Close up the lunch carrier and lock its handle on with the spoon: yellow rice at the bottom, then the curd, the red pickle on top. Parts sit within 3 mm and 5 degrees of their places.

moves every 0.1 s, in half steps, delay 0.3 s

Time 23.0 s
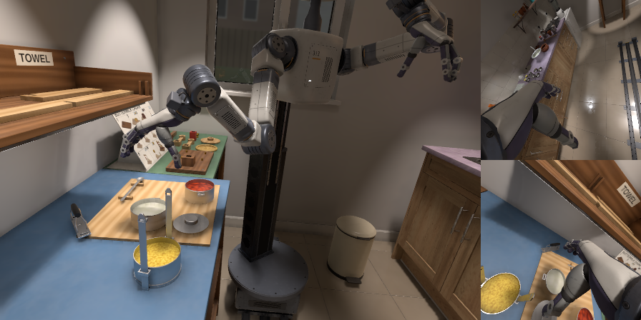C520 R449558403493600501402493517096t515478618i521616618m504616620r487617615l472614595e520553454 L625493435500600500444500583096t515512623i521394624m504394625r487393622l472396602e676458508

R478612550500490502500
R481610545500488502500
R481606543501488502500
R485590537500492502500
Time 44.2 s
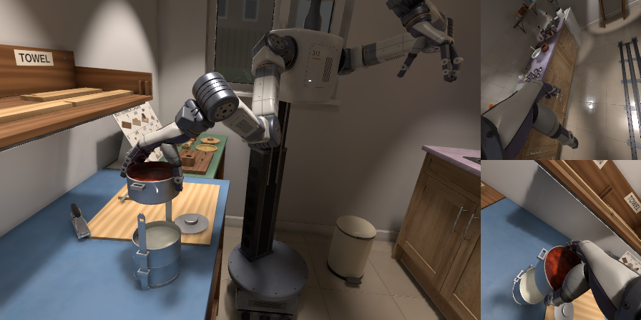C520 R459560378491600502402491518096t516492623i522614620m504611625r487609620l472603603e522544443 L625494435500600500444500583096t515512623i521394624m504394625r487393622l472396602e676458508

R502554500
R502546500
R502530500
R500520502
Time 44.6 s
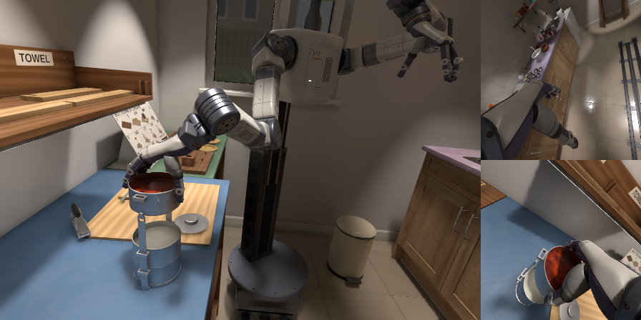C520 R460568378490599499402490518096t516492623i522614620m504611625r487609620l472603603e523547446 L625494435500600500444500583096t515512623i521394624m504394625r487393622l472396602e676458508

R500520502
R500528500t496520501i495474507r504487503
R502536500
R502544500
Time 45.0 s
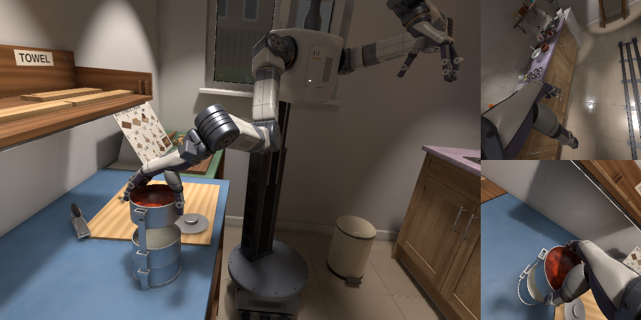C520 R460575378490599499402490518096t516492623i522614620m504611625r487609620l472603603e523549448 L625494435500600500444500583096t515512623i521394624m504394625r487393622l472396602e676458508

R502546500
R500538500
R500526502
R500510502
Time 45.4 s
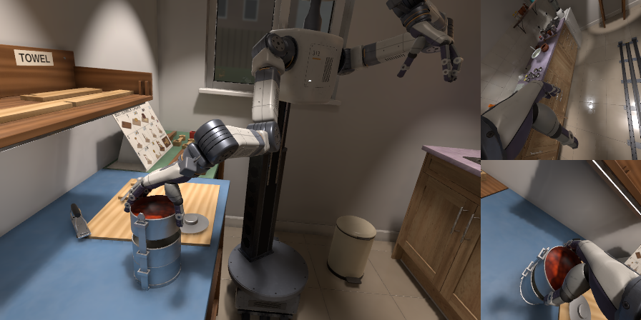C520 R460583378490599499402490518096t517492623i522614620m504611625r487609621l472603603e523550449 L625494435500600500444500583096t515512623i521394624m504394625r487393622l472396602e676458508

hold
R502500500
hold
hold
